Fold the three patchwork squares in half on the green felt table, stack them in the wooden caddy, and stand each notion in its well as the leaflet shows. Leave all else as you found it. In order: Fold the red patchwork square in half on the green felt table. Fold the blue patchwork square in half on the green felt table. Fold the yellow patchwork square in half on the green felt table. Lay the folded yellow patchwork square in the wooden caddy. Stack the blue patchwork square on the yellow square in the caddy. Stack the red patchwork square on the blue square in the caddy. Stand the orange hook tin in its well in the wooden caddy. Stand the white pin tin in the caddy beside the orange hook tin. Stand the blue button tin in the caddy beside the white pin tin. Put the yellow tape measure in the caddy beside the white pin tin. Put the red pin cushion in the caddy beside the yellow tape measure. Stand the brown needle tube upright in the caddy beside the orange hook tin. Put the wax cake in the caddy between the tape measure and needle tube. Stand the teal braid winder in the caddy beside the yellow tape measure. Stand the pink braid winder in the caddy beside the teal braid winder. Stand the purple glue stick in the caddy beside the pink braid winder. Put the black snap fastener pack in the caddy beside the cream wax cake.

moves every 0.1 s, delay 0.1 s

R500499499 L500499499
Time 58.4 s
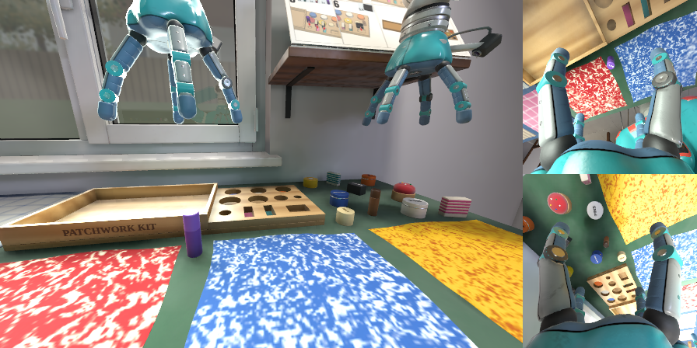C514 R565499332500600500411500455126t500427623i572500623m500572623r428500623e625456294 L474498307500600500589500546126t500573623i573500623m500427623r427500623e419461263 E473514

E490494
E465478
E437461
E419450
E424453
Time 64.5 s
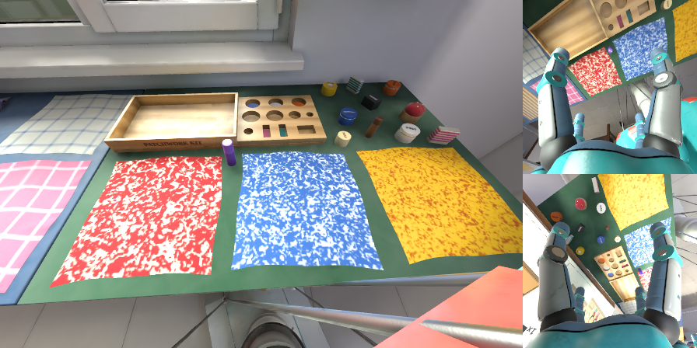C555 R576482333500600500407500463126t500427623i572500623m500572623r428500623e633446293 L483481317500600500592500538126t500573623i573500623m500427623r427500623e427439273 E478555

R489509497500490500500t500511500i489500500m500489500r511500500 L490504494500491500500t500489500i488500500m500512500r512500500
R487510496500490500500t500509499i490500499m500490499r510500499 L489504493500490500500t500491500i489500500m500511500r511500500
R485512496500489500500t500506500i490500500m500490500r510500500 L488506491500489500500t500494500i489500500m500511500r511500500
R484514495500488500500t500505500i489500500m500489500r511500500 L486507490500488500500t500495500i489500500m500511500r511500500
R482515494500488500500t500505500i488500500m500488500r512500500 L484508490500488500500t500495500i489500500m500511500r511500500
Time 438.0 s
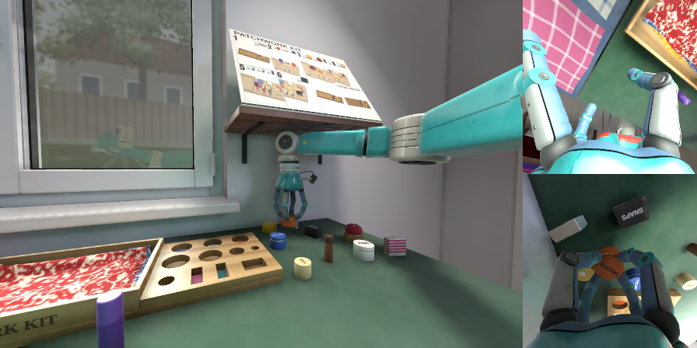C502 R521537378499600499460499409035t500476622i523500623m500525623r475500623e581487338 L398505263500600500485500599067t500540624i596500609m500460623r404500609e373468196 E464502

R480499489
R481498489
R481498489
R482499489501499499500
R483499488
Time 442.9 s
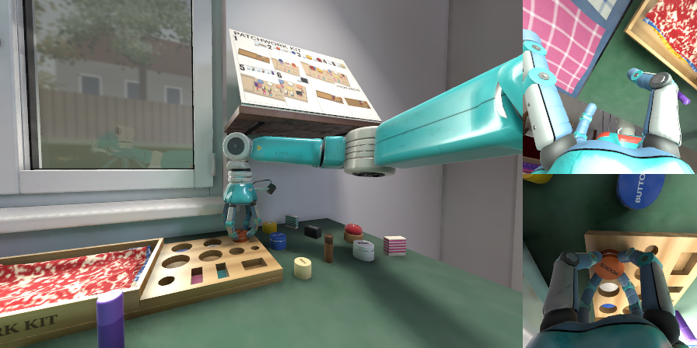C502 R488543357499600499460499408035t500476622i523500623m500525623r475500623e558493340 L398506263500600500485500599067t500540624i596500609m500460623r404500609e373468196 E464502

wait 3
R501499500
hold
Rt500518491i474500486m499473486r528500485
Rt500508497i488500496m500488496r512500496
Rt500499500i501500500m500501500r499500500
Rt500498500i502500500m500502500r498500500
Rt500497500i503500500m500503500r497500500
Rt500496500i503500500m500503500r497500500
Rt500489500i512500500m500510500r490500500
R500498499
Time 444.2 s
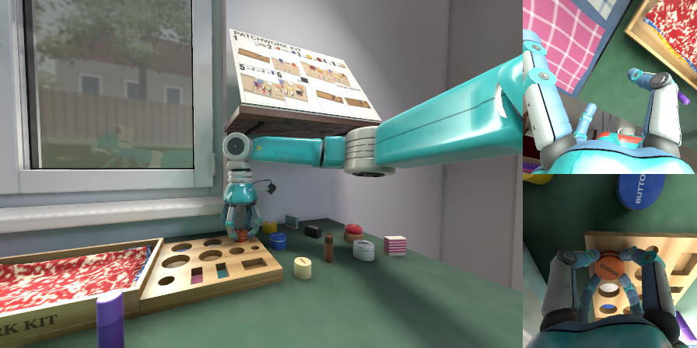C502 R488543358500600499460499408044t500472623i527500623m500529623r471500623e558493340 L398505263500600500485500599067t500540624i596500609m500460623r404500609e373468196 E464502

hold
hold
hold
hold
R501493499501500500500t500499501
R501488498502500500500
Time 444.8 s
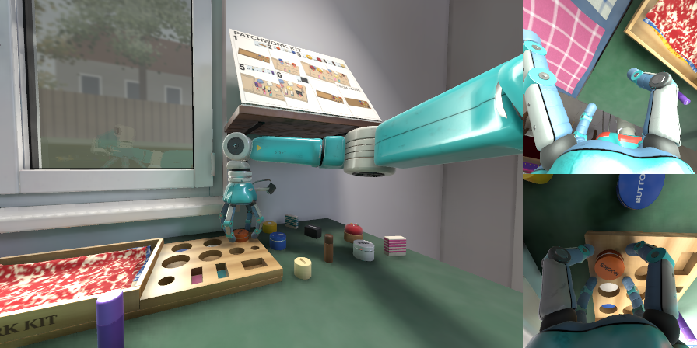C502 R488543357500600499460499408061t500463623i538500623m500537623r462500623e558493340 L398505263500600500485500599067t500540624i596500609m500460623r404500609e373468196 E464502

R501487498502500501500
R502490499
R507493499501500501500
R512496498502500500500
R517498498502500500500
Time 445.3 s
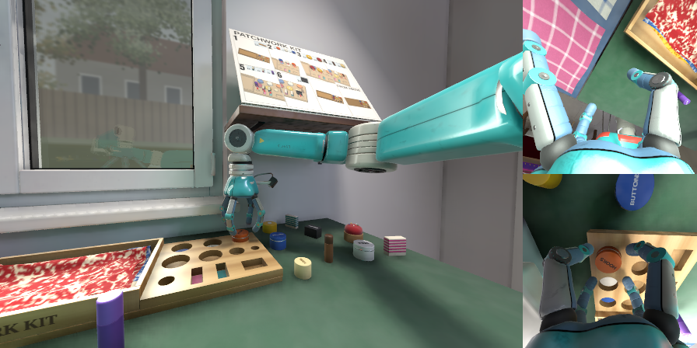C502 R489538357498600502460501408062t500462624i538500623m500537623r462500623e560491341 L398506263500600500485500599067t500540624i596500609m500460623r404500609e373468196 E464502

R521498499502500501500
R522498500
R521497500501500500500
R521498500502500500500
R521498500502500501500
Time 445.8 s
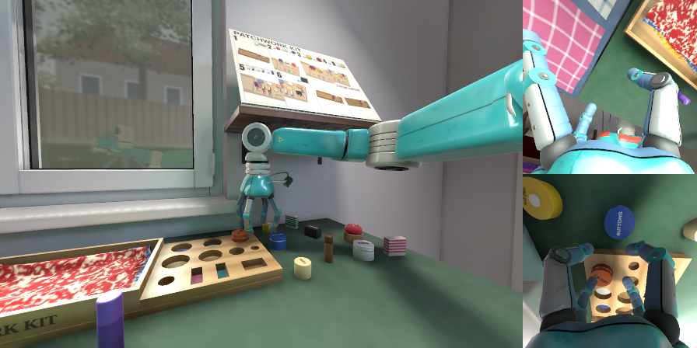C502 R500538357498600505460504408062t500462624i538500623m500537623r462500623e571490340 L398505263500600500485500599067t500540624i596500609m500460623r404500609e373468196 E464502

R522498501502500501500
R523498501
R523499501501500501500
R523498502502500501500
R524498502502500500500
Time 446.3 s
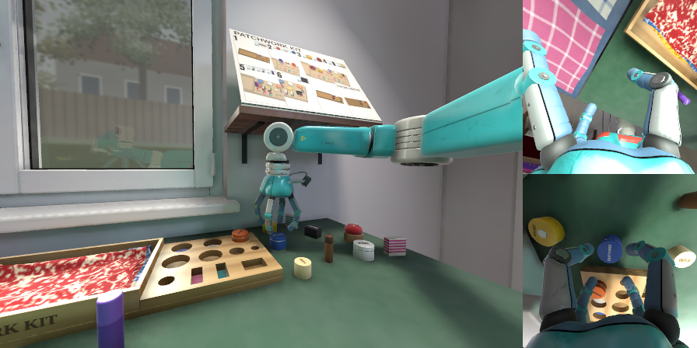C502 R511537358496600509460507409062t500462624i538500623m500537623r462500623e584487338 L398506263500600500485500599067t500540624i596500609m500460623r404500609e373468196 E464502

R524498502502500501500
R524498502502500501500
R525497502
R525496503
R525496504499500500500
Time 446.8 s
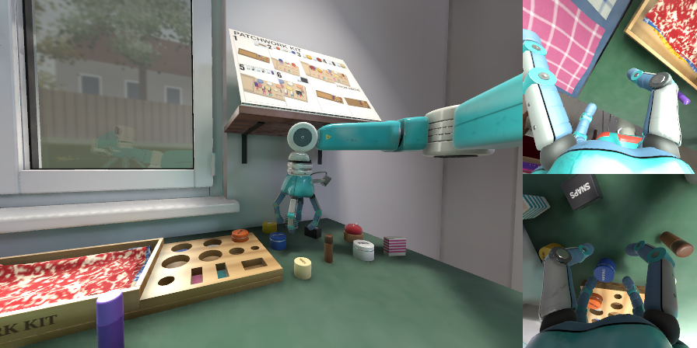C502 R525537359495599512460510409062t500462624i538500623m500537623r462500623e596483333 L398505263500600500485500599067t500540624i596500609m500460623r404500609e373468196 E464502

R525497504
R525496504498500499500
R524496503498500499500
R523497501498501499500
R522498498498501499500
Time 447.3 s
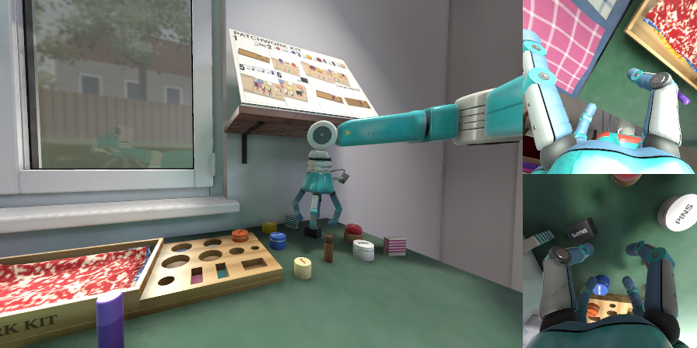C502 R538535362496599510460508409062t500462624i538500623m500537623r462500623e605478327 L398505263500600500485500599067t500540624i596500609m500460623r404500609e373468196 E464502

R521498496498500500500
R520499494498500500500
R521499493498500499500
R520498491
R519498490498500499500
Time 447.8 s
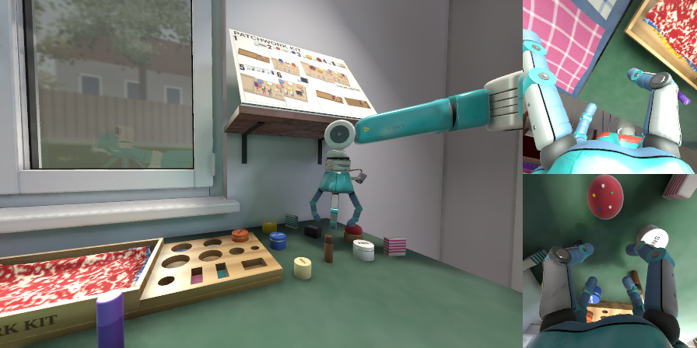C502 R549535360498600506460505409062t500462624i538500623m500537623r462500623e612472321 L398505263500600500485500599067t500540624i596500609m500460623r404500609e373468196 E464502

R517499490
R514500490498500499500
R511500489
R508501489498500500500
R506504490
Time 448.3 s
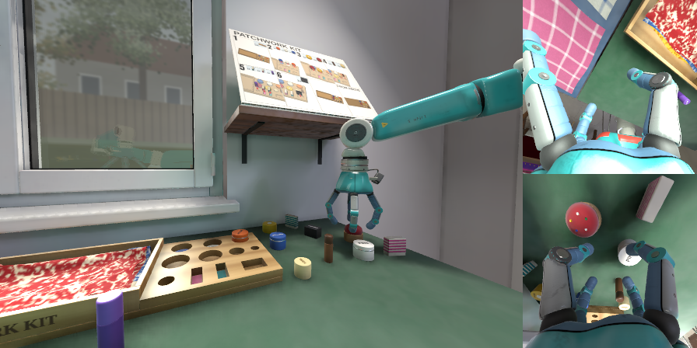C502 R557535354499600503460503408062t500462624i538500623m500537623r462500623e617465314 L398505263500600500485500599067t500540624i596500609m500460623r404500609e373468196 E464502

R504507490499500499500
R502507490499500499500
R501506491
R501503495499500500500
R501500498
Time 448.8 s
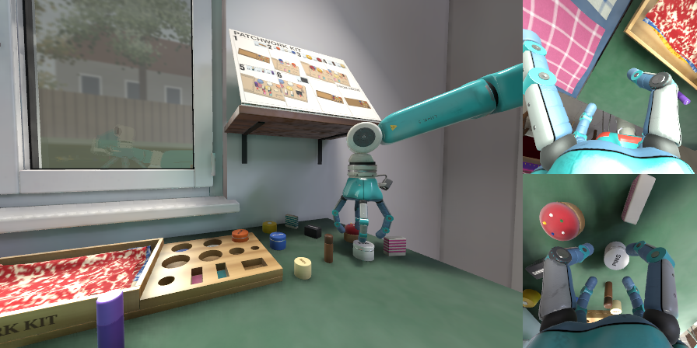C502 R559539349500600501460501408062t500462624i538500623m500537623r462500623e618463312 L398505263500600500485500599067t500540624i596500609m500460623r404500609e373468196 E464502

hold
hold
R501500499
R501501498
R502502497
R502503497
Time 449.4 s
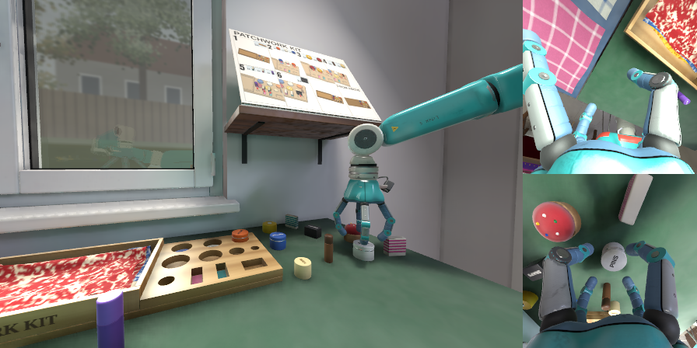C502 R560540348500600500460500408062t500462624i538500623m500537623r462500623e618463312 L398505263500600500485500599067t500540624i596500609m500460623r404500609e373468196 E464502

R501503497
R501503498
R501504498
R500504499
R500504499
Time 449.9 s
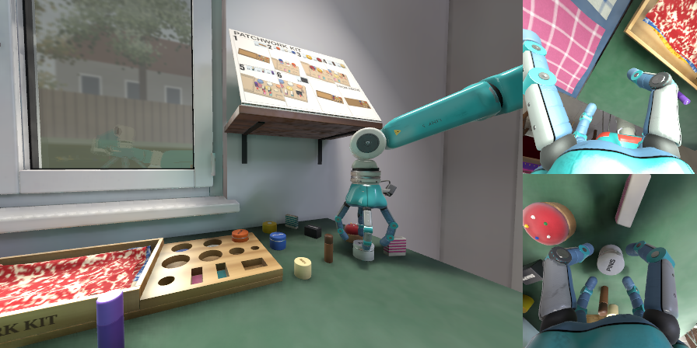C502 R560542347500600500460500408062t500462624i538500623m500537623r462500623e618463312 L398505263500600500485500599067t500540624i596500609m500460623r404500609e373468196 E464502

R501504500
R501503499
R500502499
R500501499
hold
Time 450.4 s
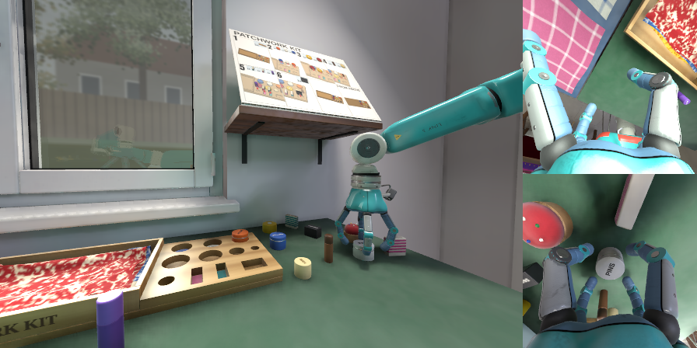C502 R560545347500600500460500408062t500462624i538500623m500537623r462500623e618464313 L398505263500600500485500599067t500540624i596500609m500460623r404500609e373468196 E464502

hold
hold
Rt500506500i495500500m500495500r505500500
hold
Rt500506500i495500500m500495500r505500500
Rt500506500i495500500m500495500r505500500
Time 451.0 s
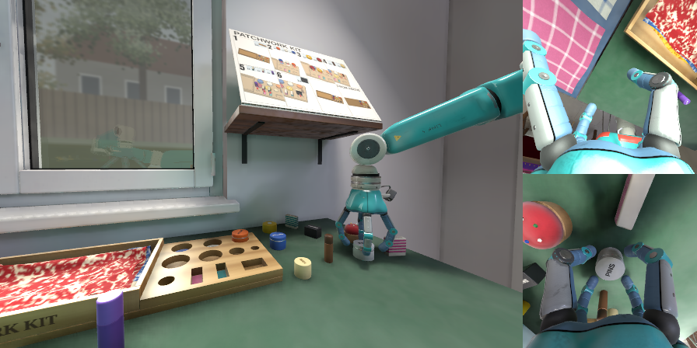C502 R560545347500600500460500408053t500467624i534500623m500534623r466500623e618464313 L398505263500600500485500599067t500540624i596500609m500460623r404500609e373468196 E464502

Rt500506500i495500500m500495500r505500500
Rt500506500i495500500m500495500r505500500
Rt500506500i495500500m500495500r505500500
Rt500506500i495500500m500495500r505500500
Rt500506500i495500500m500495500r505500500
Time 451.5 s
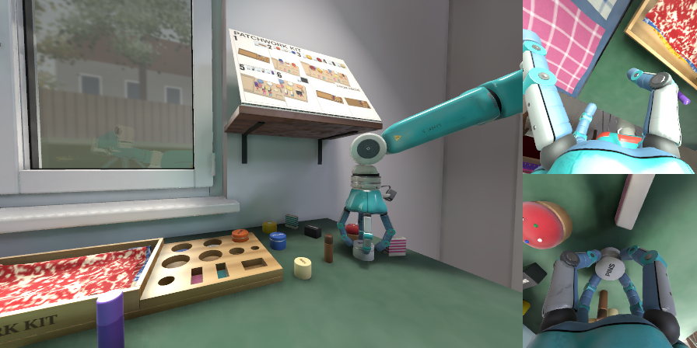C502 R560545347500600500460500408039t500475624i527500623m500528623r472500623e618464313 L398505263500600500485500599067t500540624i596500609m500460623r404500609e373468196 E464502

Rt500501499i495500500m500500499r501500500
Rt500503498i498500499m500497499r502500499
Rt500512495i487500494m500484494r515500494
Rt500520490i476500487m500473487r526500487
Rt500522490i473500486m500470485r528500486
hold
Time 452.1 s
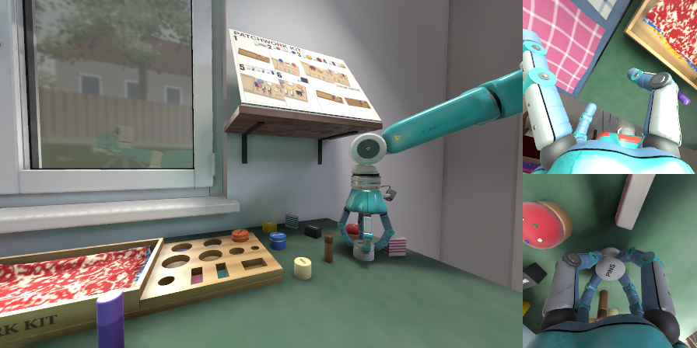C502 R560545347500600500460500408036t500477623i524500622m500526623r475500623e618464313 L398505263500600500485500599067t500540624i596500609m500460623r404500609e373468196 E464502

hold
R500494500
R499490501
R498488503
R497488504
R494489506
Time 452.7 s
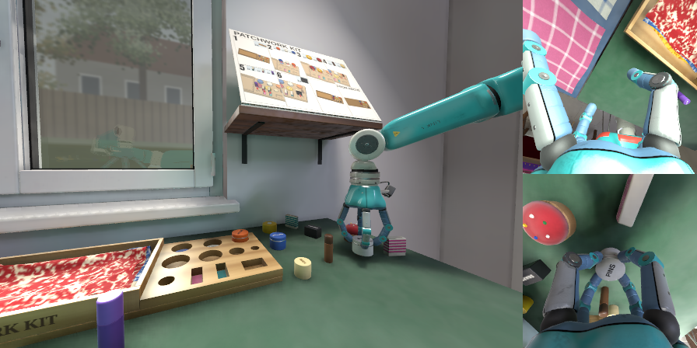C502 R560542348500600500460500408035t500478623i524500622m500526623r475500623e618463312 L398505263500600500485500599067t500540624i596500609m500460623r404500609e373468196 E464502

R491490508
R489492511
R487493512
R486494512
R485496510
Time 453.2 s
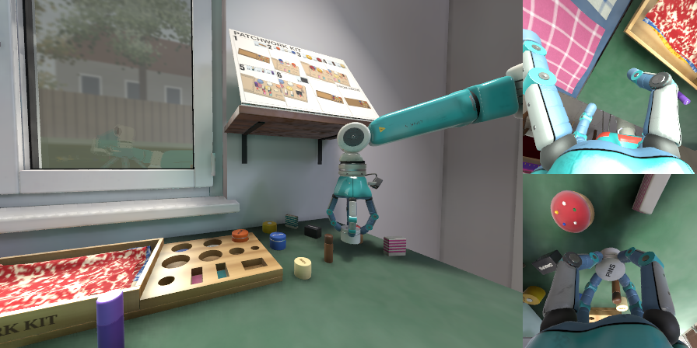C502 R554538353500600500460500408035t500478623i524500622m500526623r475500623e615468317 L398505263500600500485500599067t500540624i596500609m500460623r404500609e373468196 E464502

R482497507
R478497505500500500500
R476498502
R475498499
R476498497e482509513
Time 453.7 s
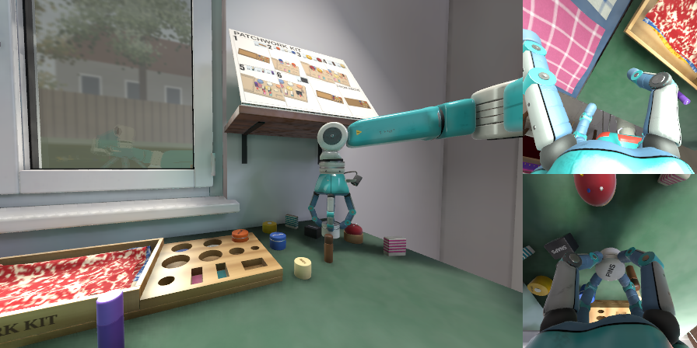C502 R544537357500600500460500408035t500478623i524500622m500526623r475500623e608477325 L398505263500600500485500599067t500540624i596500609m500460623r404500609e373468196 E464502

R477498495
R477499493
R476499491
R475498489
R475499488
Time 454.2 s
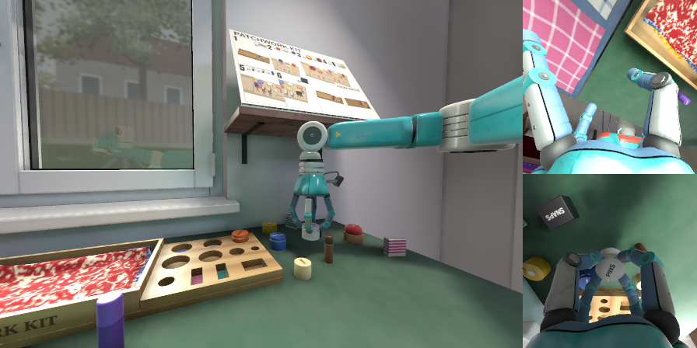C502 R530537354500600500460500408035t500478623i524500622m500526623r475500623e599482331 L398506263500600500485500599067t500540624i596500609m500460623r404500609e373468196 E464502

R475499488
R475498488500500499500
R475498489
R475499490
R475500490
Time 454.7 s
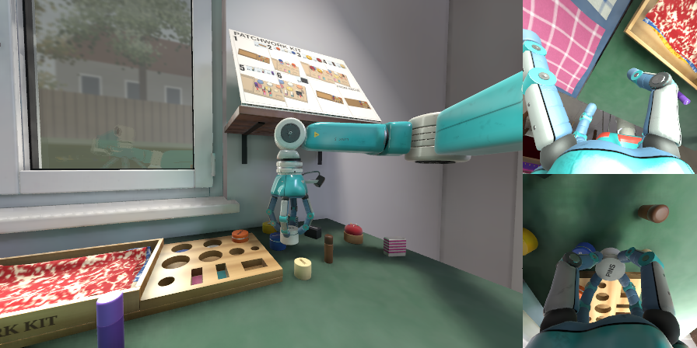C502 R516537348501600500460500408035t500478623i524500622m500526623r475500623e587487336 L398506263500600500485500599067t500540624i596500609m500460623r404500609e373468196 E464502

R475500490
R475499491
R475499492
R476499494i475501487m499471485r527501486
R477500495
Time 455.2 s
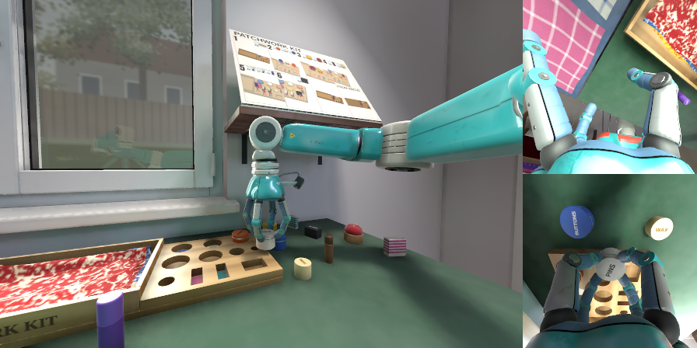C502 R503537343500600500460500409035t500478623i524500622m500526623r475500623e574491340 L398506263500600500485500599067t500540624i596500609m500460623r404500609e373468196 E464502

R476499497
R476499498
R476499499
R477499501
R479499503i475501487m499471485r527501486
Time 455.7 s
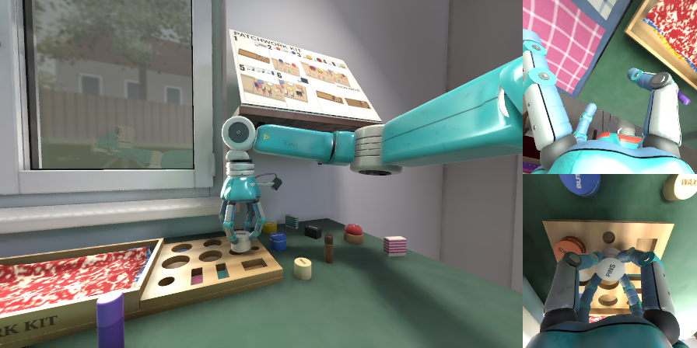C502 R489538342500600499460500409035t500478623i524500622m500526623r475500623e560492340 L398506263500600500485500599067t500540624i596500609m500460623r404500609e373468196 E464502

R482499505i475501487m499471485r527501486
R485499507i475501487m499471485r527501486
R487499509i475501487m499471485r527501486
R488499510i475501487m499471485r527501486
R489499510i475501487m499471485r527501486
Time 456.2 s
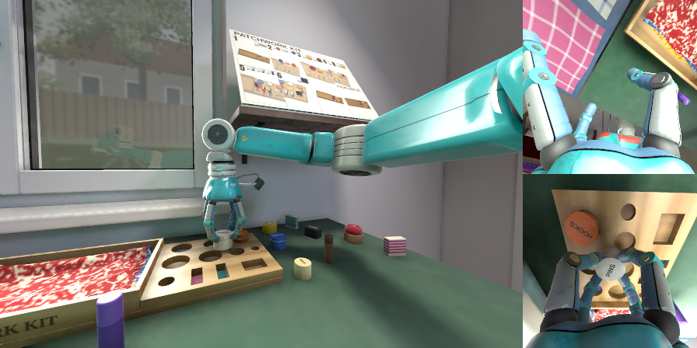C502 R479539345500600499460500409035t500478623i524500622m500526623r475500623e550492340 L398506263500600500485500599067t500540624i596500609m500460623r404500609e373468196 E464502

R490500509i475501487m499471485r527501486
R492500509i475501487m499471485r527501486
R493499508i475501487m499471485r527501486
R494499507i475501487m499471485r527501486
R496499504i475501487m499471485r527501486
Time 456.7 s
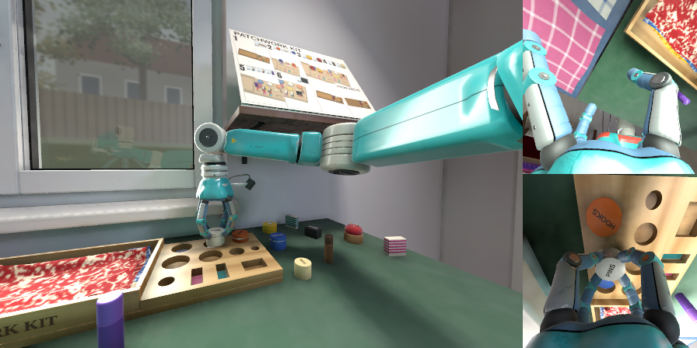C502 R474539351500600499460500409035t500478623i524500622m500526623r475500623e544492339 L398506263500600500485500599067t500540624i596500609m500460623r404500609e373468196 E464502

Ri475501487m499471485r527501486
Ri475501487m499471485r527501486
Ri475502487m498471485r527502486
Ri475502487m498471485r527502486
Ri475502487m498471485r527502486
R499498499i475502487m498471485r527502486
R499499499i475502487m498471485r527502486
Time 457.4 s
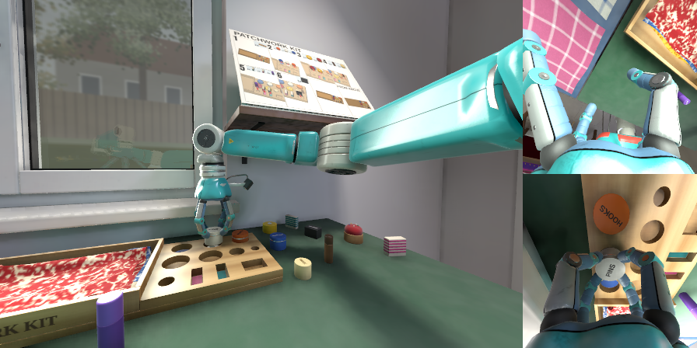C502 R473539352500600500460500409035t500478623i524500622m500526623r475500623e543492338 L398506263500600500485500599067t500540624i596500609m500460623r404500609e373468196 E464502

Ri475502487m498471485r527502486
R501500499i475502487m498471485r527502486
R501500499i475502487m498471485r527502486
R501501499i475502487m498471485r527502486
R501501500i475502487m498471485r527502486
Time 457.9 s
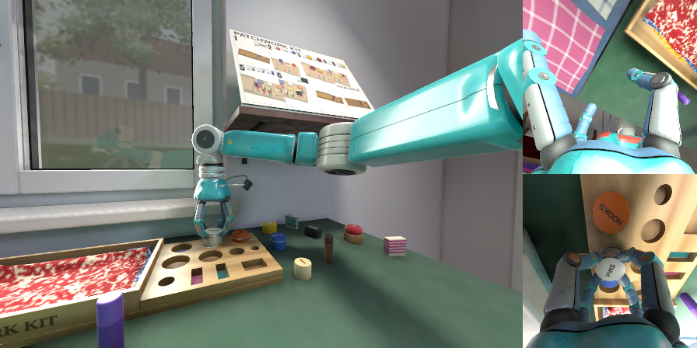C502 R472540352500600500460500409035t500478623i524500622m500526623r475500623e542492338 L398506263500600500485500599067t500540624i596500609m500460623r404500609e373468196 E464502

R500501500i475502487m498471485r527502486
R500501499t500520489i475502487m498471485r527502486
R501501499i475502487m498471485r527502486
R501501499i475502487m498471485r527502486
R500501500i475502487m498471485r527502486
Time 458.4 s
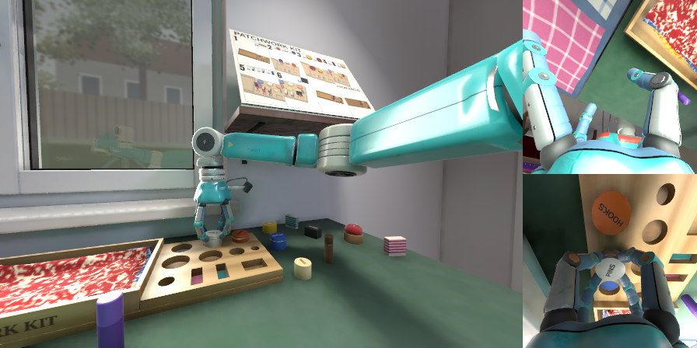C502 R472542352500600500460500409035t500478623i524500622m500526623r475500623e543493338 L398506263500600500485500599067t500540624i596500609m500460623r404500609e373468196 E464502

R500502500i475502488m498471485r527502486
R501501499i475502488m498471485r527502486
R501501499i475502488m498471485r527502486
R500501499i475502487m498471485r527502486
R500501499t500521490i474502487m498471485r528502486
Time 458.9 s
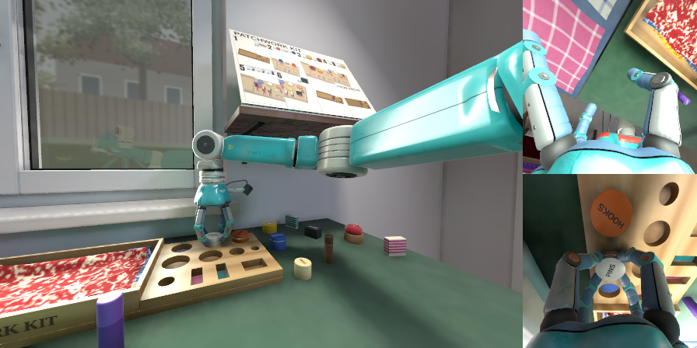C502 R472543352500600500460500409035t500478623i524500622m500526623r475500623e543493338 L398506263500600500485500599067t500540624i596500609m500460623r404500609e373468196 E464502

R501501500t500521489i474502486m498470484r528502485
R501502500i474502486m498470484r528502485
R500499500t500522488i472502485m498469483r529502484
Rt500523488i471502484m498467482r531502483
R501499499i471502484m498467482r531502483
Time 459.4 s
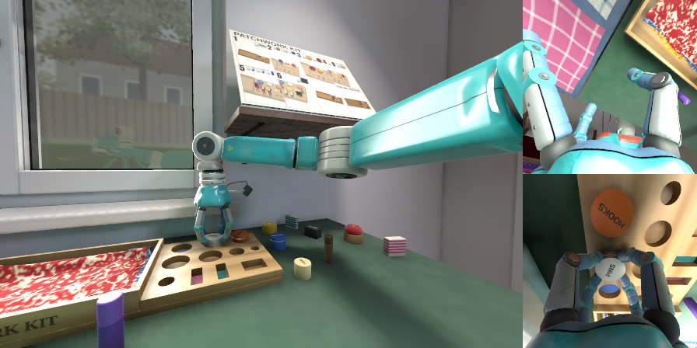C502 R472543352500600500460500409035t500478623i524500622m500526623r475500622e543494338 L398506263500600500485500599067t500540624i596500609m500460623r404500609e373468196 E464502

Ri471502484m498467482r531502483
Ri471502484m498467482r531502483
Ri471502484m498467482r531502483
Rt500522488i472502485m498469483r529502484
Rt500511495i486501494m499484494r515501494
Rt500499500i500500501m500500501r500500501
Rt500498500i501500500m500501500r499500500
Rt500498500i502500500m500503500r498500500
Rt500497499i503500499m500503499r497500499
Rt500490500i509500500m500509500r491500500
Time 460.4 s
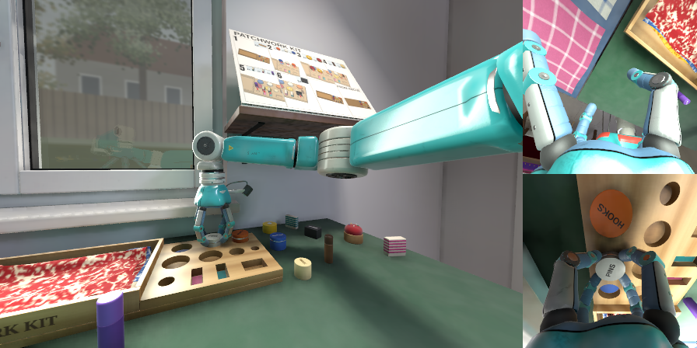C502 R472544352500600500460500409040t500475623i526500623m500529623r473500623e543494338 L398506263500600500485500599067t500540624i596500609m500460623r404500609e373468196 E464502

Rt500487500i512500500m500511500r488500500
Rt500490500i510500500m500507500r492500500
Rr496500500
Ri502500500
hold
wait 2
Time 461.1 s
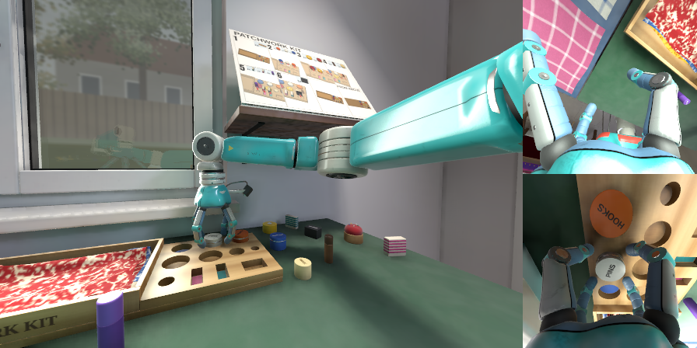C502 R472544352500600500460500409062t500462623i538500623m500538623r463500623e543494338 L398506263500600500485500599067t500540624i596500609m500460623r404500609e373468196 E464502

R500497500
R500493499
R501488499
R502487499
R505489500500499500500
R511492500
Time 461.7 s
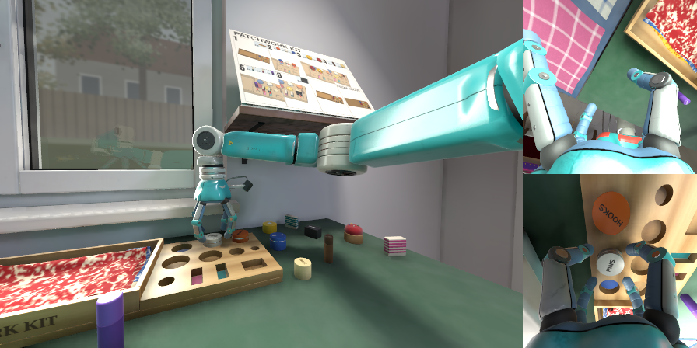C502 R473540352500600500460500409062t500462623i538500623m500538623r463500623e543492338 L398506263500600500485500599067t500540624i596500609m500460623r404500609e373468196 E464502

R517494501
R522497502
R523498502
R523498502
R523498503
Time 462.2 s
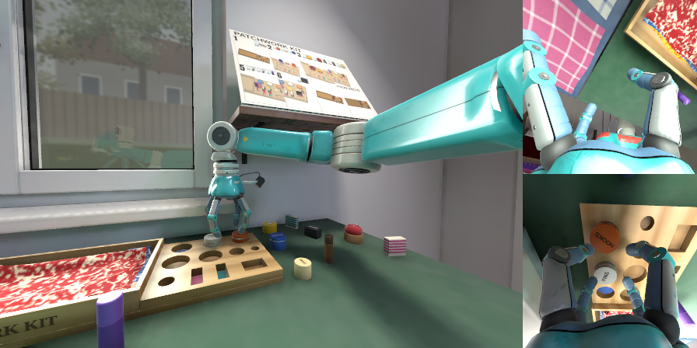C502 R482538353500600500460500408062t500462623i538500623m500538623r463500623e552491340 L398506263500600500485500599067t500540624i596500609m500460623r404500609e373468196 E464502

R523499504
R523499503
R523498503
R523499504
R522499504
